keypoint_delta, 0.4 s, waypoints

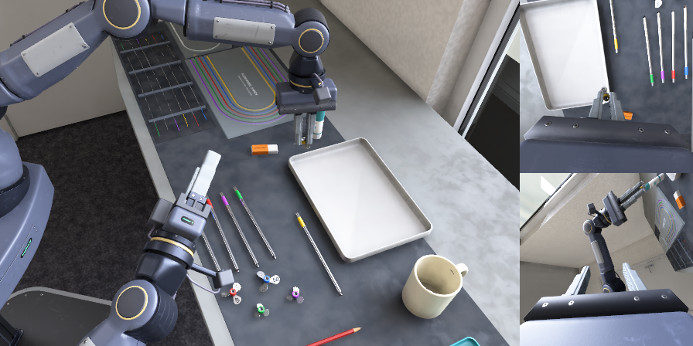R -76 512 457, 29 -21 93, -35 89 31, 60. L 99 647 667, 3 98 -17, -99 1 -14, 11. Camera 777, 1 75 66, 100 -1 0

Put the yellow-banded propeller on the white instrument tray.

R500500500 L518556496522504543513499542
